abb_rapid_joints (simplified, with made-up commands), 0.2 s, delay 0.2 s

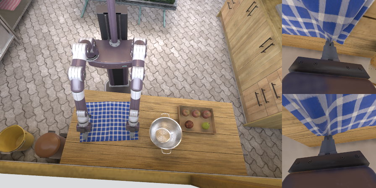R joints 5 57 26 66 1 -6 -1, 657 -243 42, 60 -6 -80, 9 100 0, 2. L joints -8 62 21 61 -4 0 4, 676 100 44, 58 -8 -81, 14 99 0, 2. Torso joints 762. Camera 868 51 1208, -42 12 -90, 9 99 9
T_ROB_R: MoveAbsJ [5.1,56.8,26.3,66.2,1.1,-6.5,-0.9], v10, fine, tool0;
T_ROB_R: g_MoveTo 2.2;
T_ROB_L: MoveAbsJ [-8.2,61.8,20.9,61.5,-4.2,-0.3,4.1], v10, fine, tool0;
T_ROB_L: g_MoveTo 2.2;
Set_torso [761.8];

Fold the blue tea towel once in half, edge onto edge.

T_ROB_R: MoveAbsJ [4.8,59.7,25.8,64.1,2.6,-7.1,-2.0], v60, fine, tool0;
T_ROB_R: g_MoveTo 0.0;
T_ROB_L: MoveAbsJ [-8.3,65.1,19.5,60.0,-4.9,-1.1,4.7], v80, fine, tool0;
T_ROB_L: g_MoveTo 0.0;
